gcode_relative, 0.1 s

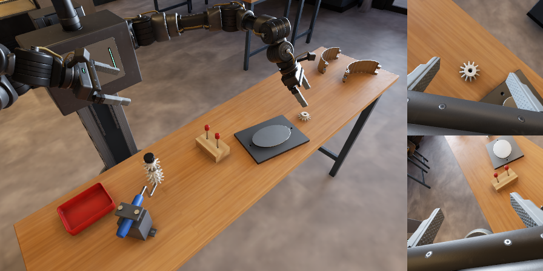R 441 -23 343, 8 81 -58, 93 -27 -25, 110. L 679 603 117, 54 30 -79, 49 -87 0, 110. Camera 1062 -208 747, -55 42 -72, 64 77 -5

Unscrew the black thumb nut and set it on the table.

T1 G91 G1 X8.6 Y-1.2 Z-0.3 A-1.7 B-0.3 C-1.5 S70.0
